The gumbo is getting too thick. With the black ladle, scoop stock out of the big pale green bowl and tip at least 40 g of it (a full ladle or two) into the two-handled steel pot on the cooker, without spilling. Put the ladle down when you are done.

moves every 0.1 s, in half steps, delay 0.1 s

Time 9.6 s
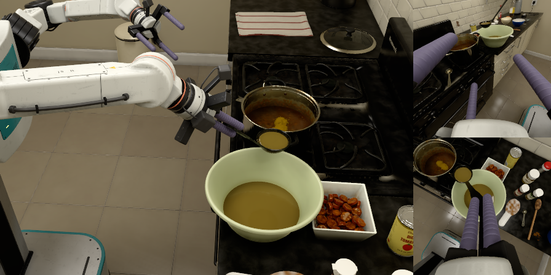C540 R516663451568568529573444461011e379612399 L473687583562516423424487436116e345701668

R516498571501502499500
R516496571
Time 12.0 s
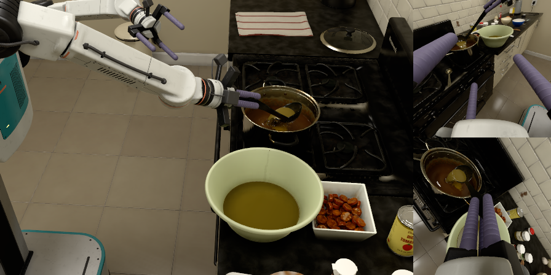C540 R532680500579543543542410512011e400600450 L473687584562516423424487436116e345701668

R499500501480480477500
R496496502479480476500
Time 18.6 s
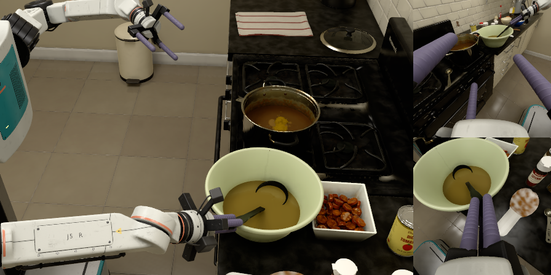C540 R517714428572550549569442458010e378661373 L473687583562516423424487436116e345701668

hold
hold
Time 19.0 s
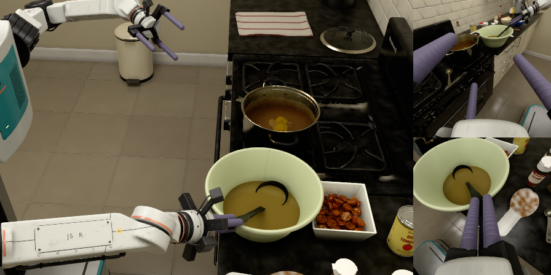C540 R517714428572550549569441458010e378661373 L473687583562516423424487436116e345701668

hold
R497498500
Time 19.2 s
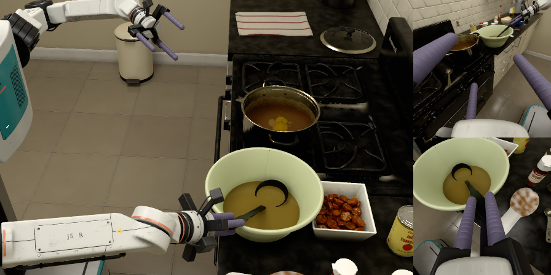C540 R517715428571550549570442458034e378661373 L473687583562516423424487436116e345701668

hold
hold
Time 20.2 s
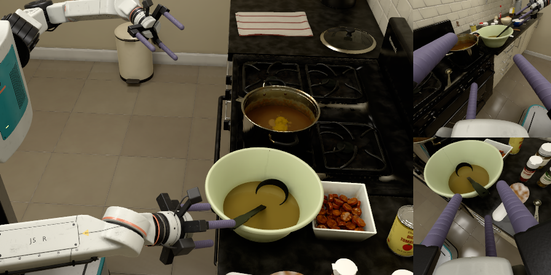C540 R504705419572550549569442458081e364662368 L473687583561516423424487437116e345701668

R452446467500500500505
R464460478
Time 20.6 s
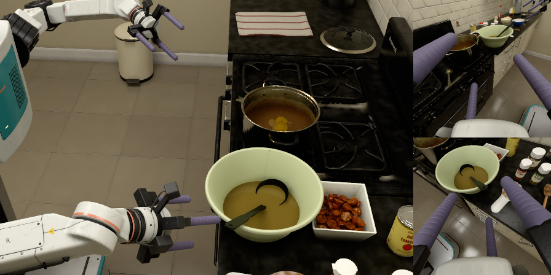C540 R495695413572550549569442458093e353669366 L473687583562516423424487437116e345701668

hold
hold
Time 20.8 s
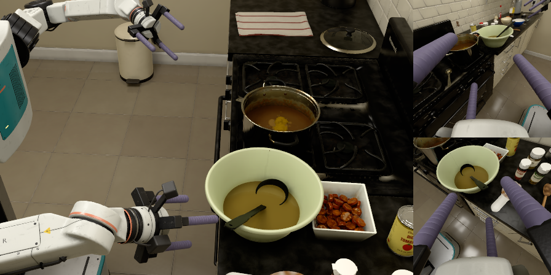C540 R495694412571550549570442458093e352670366 L473687583562516423424487436116e345701668

R497498500
hold
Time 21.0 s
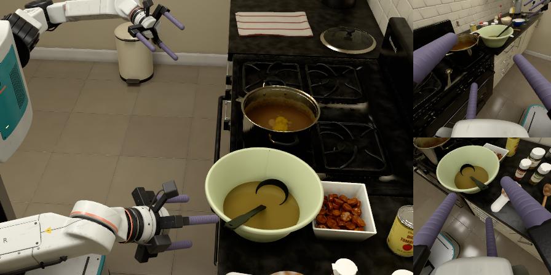C540 R495694412571550549570442458093e352670366 L473687583562516423424487437116e345701668

hold
hold
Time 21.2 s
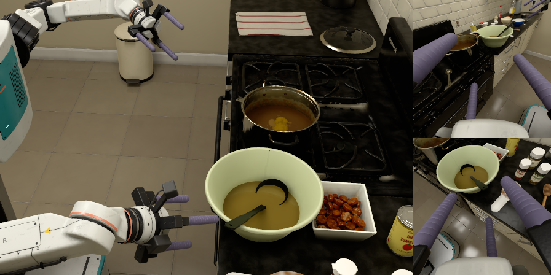C540 R495694412571550549570442458093e352670366 L473687583562516423424487437116e345701668

R497496503
hold
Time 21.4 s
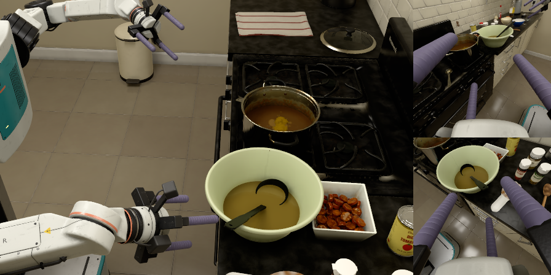C540 R495694412571550549570442458093e352670366 L473687583562516423424487437116e345701668

hold
hold
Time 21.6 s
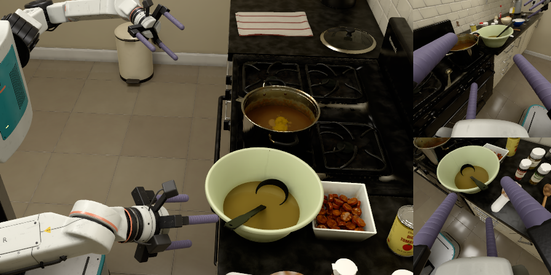C540 R495694413571550549570442458093e352670366 L473687583562516423424487436116e345701668

hold
hold
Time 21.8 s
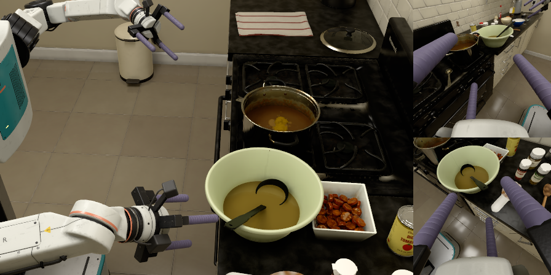C540 R495694413571550549570442458093e352670366 L473687583562516423424487436116e345701668

hold
hold
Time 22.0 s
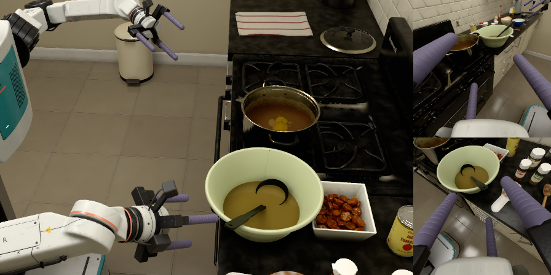C540 R495694413571550549570442458093e352670366 L473687583562516423424487436116e345701668

hold
hold
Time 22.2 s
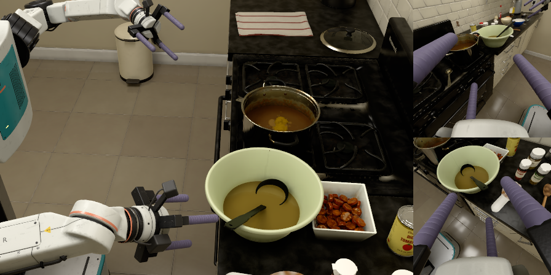C540 R495694413571550549570442458093e352670366 L473687583562516423424487436116e345701668

hold
hold
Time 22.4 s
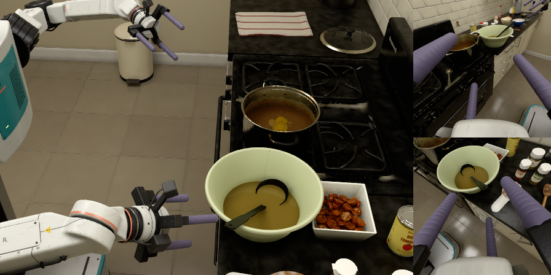C540 R495694413571550549570442458093e352670366 L473687583562516423424487436116e345701668

hold
hold
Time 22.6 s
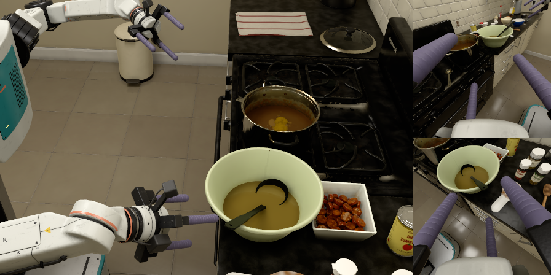C540 R495694413571550549570442458093e352670366 L473687583562516423424487436116e345701668

hold
hold
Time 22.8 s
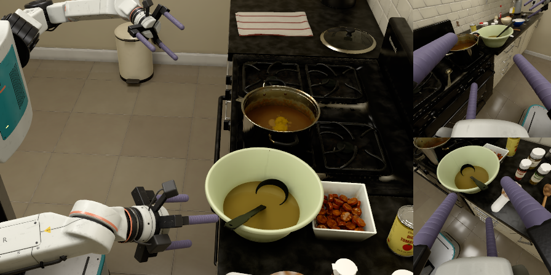C540 R495694413571550549570442458093e352670366 L473687583562516423424487436116e345701668

done
